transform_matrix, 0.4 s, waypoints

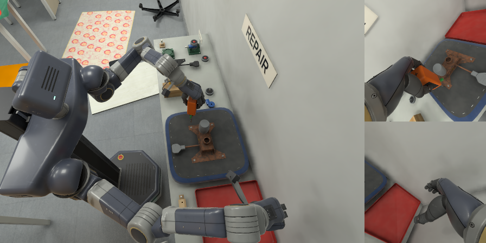R 682 -325 374, 0 0 -100, 98 21 0, 88, tips 15 -4 124, 21 99 126, 4 99 125, -12 99 122, -28 99 105. L 507 143 278, 0 0 -100, -95 30 0, 36, tips 15 -23 124, 21 -74 126, 4 -74 126, -12 -67 122, -27 -88 110. Base. Camera 460 -374 1039, 0 49 -87, 100 -3 -2
right matrix: -0.209 0.978 -0.001 0.682 0.978 0.209 -0.001 -0.325 0.000 -0.001 -1.000 0.374; gripper: 0.088; thumb: 0.015 -0.004 0.124; index: 0.021 0.099 0.126; middle: 0.004 0.099 0.125; ring: -0.012 0.099 0.122; little: -0.028 0.099 0.105
left matrix: -0.300 -0.954 0.002 0.507 -0.954 0.300 -0.005 0.143 0.004 -0.003 -1.000 0.278; gripper: 0.036; thumb: 0.015 -0.023 0.124; index: 0.021 -0.074 0.126; middle: 0.004 -0.074 0.126; ring: -0.012 -0.067 0.122; little: -0.027 -0.088 0.110
base: 0.000 0.000 0.000

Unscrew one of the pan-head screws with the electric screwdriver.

right matrix: -0.210 0.978 0.000 0.682 0.978 0.210 -0.002 -0.324 -0.002 0.000 -1.000 0.375
left matrix: -0.321 -0.947 0.002 0.507 -0.947 0.321 -0.013 0.133 0.011 -0.006 -1.000 0.256; gripper: 0.021; thumb: 0.019 -0.061 0.109; index: 0.020 -0.049 0.119; middle: 0.004 -0.060 0.121; ring: -0.012 -0.066 0.122
